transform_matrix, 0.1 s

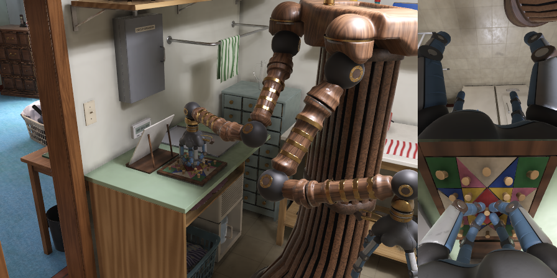R 477 -371 39, 0 0 -100, 100 4 0, 19, tips 0 -20 179, 18 0 178, 0 19 179, -20 0 179. L 80 623 136, 0 0 -100, 0 -100 0, 195, tips 0 110 179, 110 0 179, 0 -110 179, -110 0 179. Base. Camera 823 1430 959, -21 -89 -39, -97 23 1
right matrix: -0.042 0.999 -0.001 0.477 0.999 0.042 0.000 -0.371 0.000 -0.001 -1.000 0.039; gripper: 0.019; thumb: 0.000 -0.020 0.179; index: 0.018 0.000 0.178; middle: 0.000 0.019 0.179; ring: -0.020 0.000 0.179
left matrix: 1.000 -0.001 0.000 0.080 -0.001 -1.000 -0.003 0.623 0.000 0.003 -1.000 0.136; gripper: 0.195; thumb: 0.000 0.110 0.179; index: 0.110 0.000 0.179; middle: 0.000 -0.110 0.179; ring: -0.110 0.000 0.179
base: 0.000 0.000 0.000

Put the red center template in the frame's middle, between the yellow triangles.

right matrix: -0.042 0.999 -0.001 0.476 0.999 0.042 0.000 -0.371 0.000 -0.001 -1.000 0.055; gripper: 0.046; thumb: 0.000 -0.035 0.179; index: 0.035 0.000 0.179; middle: 0.000 0.034 0.179; ring: -0.036 0.000 0.179
left matrix: 1.000 -0.001 -0.001 0.080 -0.001 -1.000 -0.002 0.623 -0.001 0.002 -1.000 0.136
